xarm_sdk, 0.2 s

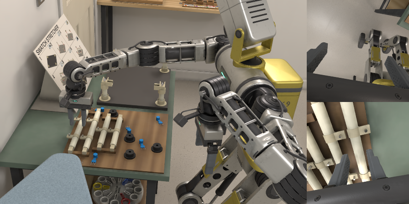R 605 -97 68, 0 -1 -100, 98 -18 0, 33. L 239 296 223, 0 0 -100, 0 -100 0, 110. Base. Camera 508 1121 920, -12 -84 -53, -99 11 5
right.set_servo_cartesian([605.0, -97.1, 68.0, -179.9, 0.4, 79.7])
right.set_gripper_position(256)
left.set_servo_cartesian([239.0, 295.6, 223.2, 180.0, 0.0, 0.1])
left.set_gripper_position(850)
base.move(0.0, 0.0, 0.0)

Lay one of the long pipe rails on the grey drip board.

right.set_servo_cartesian([605.5, -97.9, 67.9, -179.9, 0.4, 79.6])
left.set_servo_cartesian([239.0, 295.5, 223.2, 179.9, 0.0, 0.1])
